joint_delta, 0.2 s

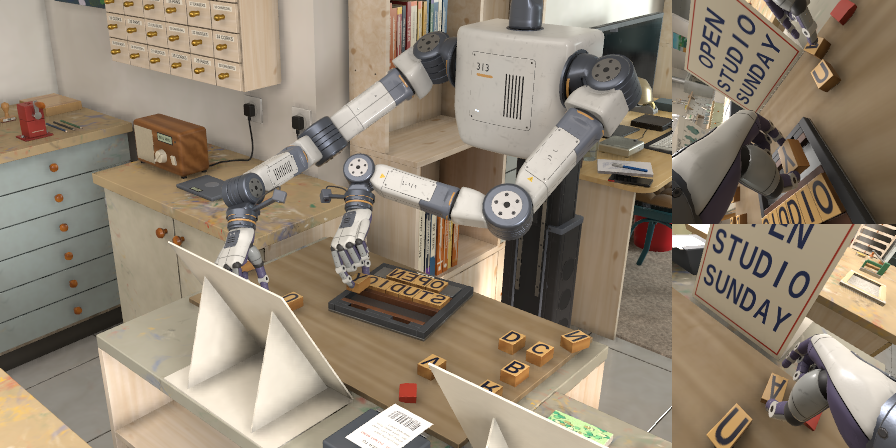R joints 51 28 -46 57 72 -52 0, 705 -186 66, -10 36 -93, 96 28 0, 33, tips 15 14 124, 15 80 125, 6 44 74, -10 40 66, -21 39 59. L joints 46 -9 -70 76 -2 -109 62, 519 -72 75, -6 37 -93, -99 -16 0, 25, tips 15 -20 124, 15 -74 125, 6 -45 63, -10 -42 56, -22 -42 51. Torso joints 825. Base. Camera 1596 930 825, -65 -65 -39, -70 72 -2

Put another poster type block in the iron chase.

R499500500501499500502501t500500500i500500500m500500500r500500500l500500500 L510499487493518499519485t501483496i502517496m500500500r500500500l500500500 B500500500
